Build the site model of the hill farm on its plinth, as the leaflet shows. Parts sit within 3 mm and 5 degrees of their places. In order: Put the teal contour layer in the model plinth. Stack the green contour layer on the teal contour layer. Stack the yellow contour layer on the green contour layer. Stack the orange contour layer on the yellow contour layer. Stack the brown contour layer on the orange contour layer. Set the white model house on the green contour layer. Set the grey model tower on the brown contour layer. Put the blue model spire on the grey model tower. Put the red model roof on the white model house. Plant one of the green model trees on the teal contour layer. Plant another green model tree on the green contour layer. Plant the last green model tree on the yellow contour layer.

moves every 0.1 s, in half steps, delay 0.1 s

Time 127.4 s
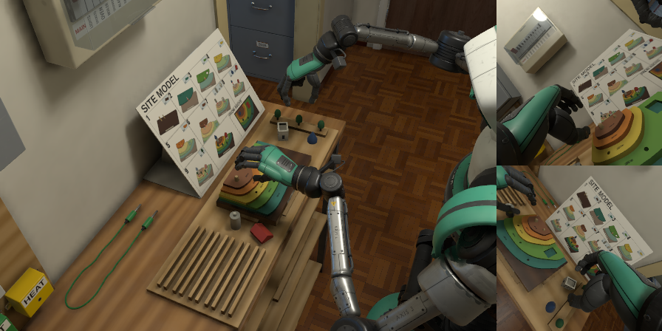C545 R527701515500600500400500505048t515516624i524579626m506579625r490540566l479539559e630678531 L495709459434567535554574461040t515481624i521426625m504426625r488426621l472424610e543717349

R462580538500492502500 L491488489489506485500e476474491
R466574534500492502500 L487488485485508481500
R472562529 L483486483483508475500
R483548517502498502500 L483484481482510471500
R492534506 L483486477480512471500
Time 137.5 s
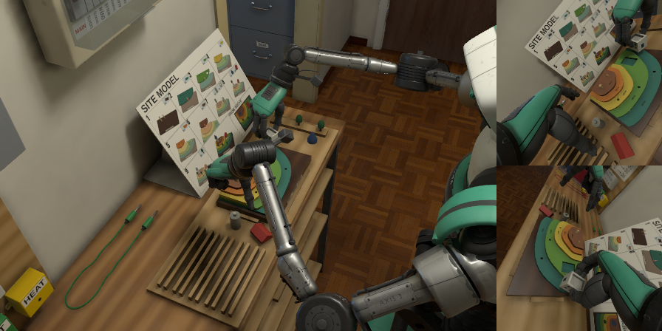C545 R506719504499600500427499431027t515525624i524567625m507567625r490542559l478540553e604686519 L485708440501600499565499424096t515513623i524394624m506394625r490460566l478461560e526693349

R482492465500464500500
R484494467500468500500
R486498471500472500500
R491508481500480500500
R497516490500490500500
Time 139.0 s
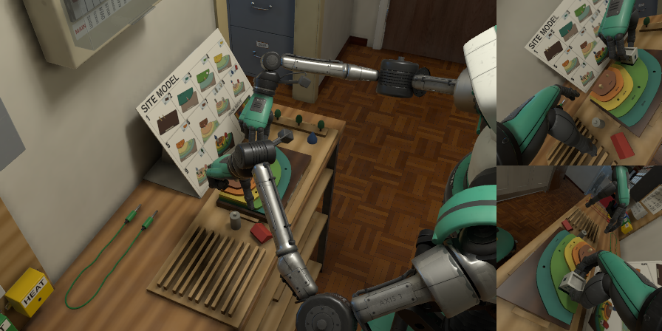C545 R501720494500600499457499410027t515525624i524567625m507567625r490542559l478540553e590683510 L485708440501600500565499424096t515513623i524394624m506394625r490460566l478461560e526693349

hold
hold
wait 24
R500504500502500502500
R500508502502500504500
R500510502502500504500
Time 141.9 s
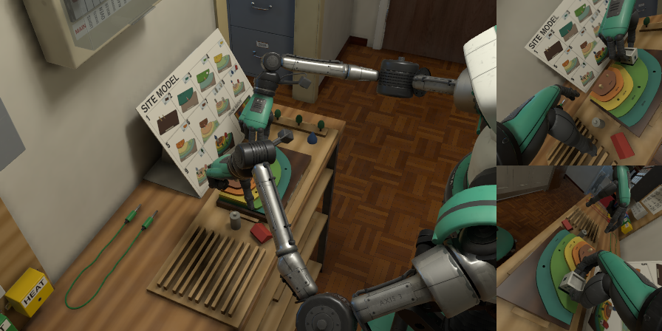C545 R501721494499600500457500410027t515525624i524567625m507567625r490542559l478540553e590683510 L485708440501600500565499424096t515512623i524394624m506394625r490460566l478461560e526693349

R500508502502502504500
R500506502
R502506500
R502506500
R500506500
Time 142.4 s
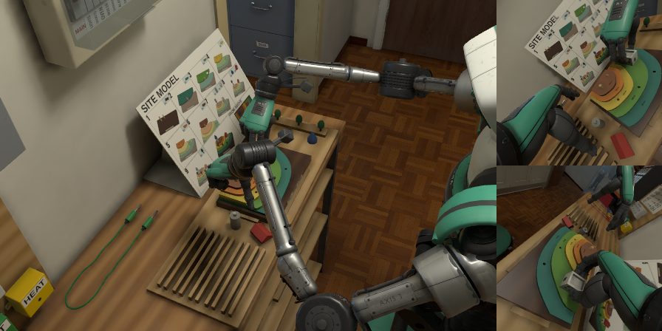C545 R501723494497600501456499410027t515525624i524567625m507567625r490542559l478540553e592685511 L485708440501600500565499424096t515513623i524394624m506394625r490460566l478461560e526693349

R500508500
R500508498
hold
R500500500
hold
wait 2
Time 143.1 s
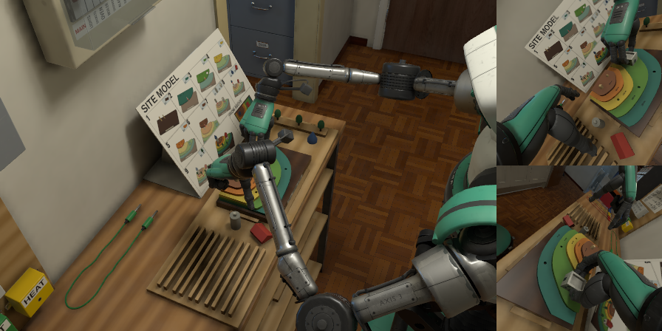C545 R501724494497600501456499410027t515525624i524567625m507567625r490542559l478540553e592686510 L485708440501600500565499424096t515513623i524394624m506394625r490460566l478461560e526693349

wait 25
Rt500504499i500499500 Lt500491501i500507501m500504500
Rt500501500m500499500 Lt500486501i500512501m500510500
Rt500499500i500501500m500501500 Lt500484501i500514501m500512500
Rt500498500i500502500m500502500 Lt500487500i500512500m500512500
Rt500498500i500502500m500503500 Lt500487500i500512500m500512500
Rt500497500i500503500m500503500 Lt500487500i500511500m500512500
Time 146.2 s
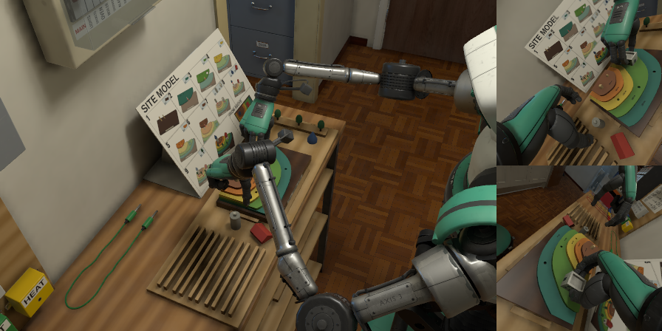C545 R501725494497600501456499410030t515524624i524569625m507568625r490542559l478540553e592686510 L485708440501600500565499424070t515494624i523411626m506407625r490460566l478461560e526693349

Rt500494500i500507500m500508500r500500502l500500502 Lt500493500i500511500m500512500
Rt500493500i500508500m500508500 Lt500496500i500505500m500510500
Lt500497500i500504500m500505500
Ri500503500r500500502l500500502 Lt500499500m500501500
Rr500500502 Lt500491499i500506499m500503499r500500498l501499498
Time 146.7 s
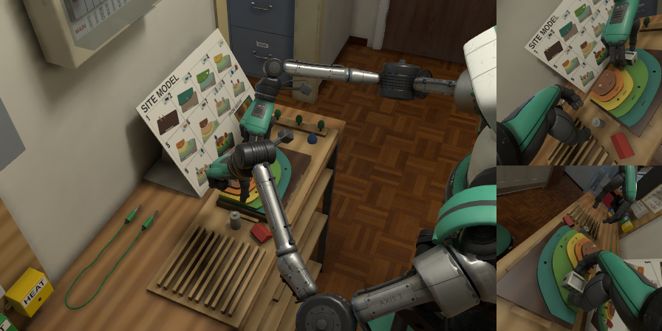C545 R501725494497600501456499410046t515516624i524577625m507578626r490542561l478540555e592686510 L485708440501600500565499424046t515484624i523423626m506422625r490460566l478461560e526693349

Rt500499500i500501500r500500502 Lt500499500i500501500m500502500r500499500l501500500
Rr500500502l500500502 Li500499500m500501500r500500501
Lr500500501l500500501
R504492500r500500502
R510472505500506500500r500499501l501500501
R519456513500516500500r500499501
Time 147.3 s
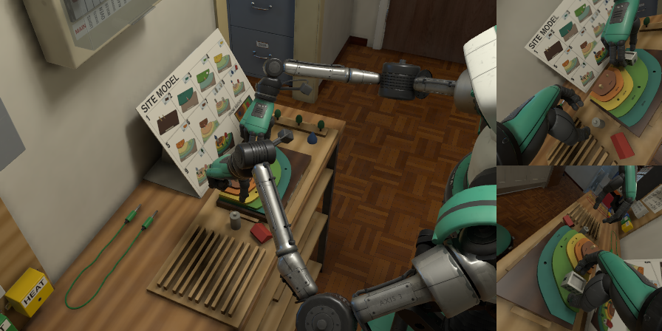C545 R501724494497600501456499410048t515515624i524578625m507578626r490542564l478540558e592685510 L485708440501600500565499424044t515482624i524424625m506423625r490460566l479461560e526693349

R535462522500526500500l501499501e552496541
R545476528500534500500r500499501e568500548
R548482531498538500500
R550484531498538498500
R548482531498536498500
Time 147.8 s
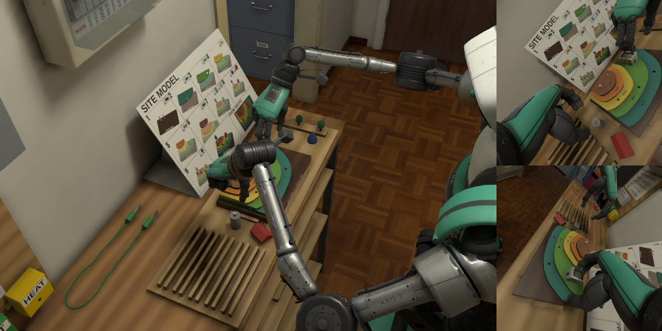C545 R510716500497600502435499424048t515515624i524578625m507578626r490540566l479539559e606685521 L485709440502600500565499424044t515482624i524424625m506423625r490460566l479461560e526693349

R549484529500536498500
R548484531500538500500
R548484531498538500500 L502504500500502500500
R548484531498538498500 L502524500500508502500
R546484531500538498500 L500542500500514504500
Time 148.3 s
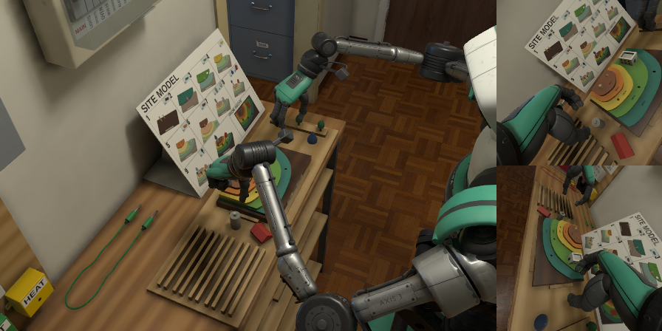C545 R523711509498600502413499451048t515515624i524578625m507578626r490540566l479539559e625684528 L485709440502600500565499424044t515482624i524424625m506423625r490460566l479461560e526693349

R546484531500536498500 L498546498500514504500
R546484531498536498500 L498542498500510502500
R545486528500534498500 L500532498
R537496522500528500500 L502522500
R523510513500518500500 L500510500
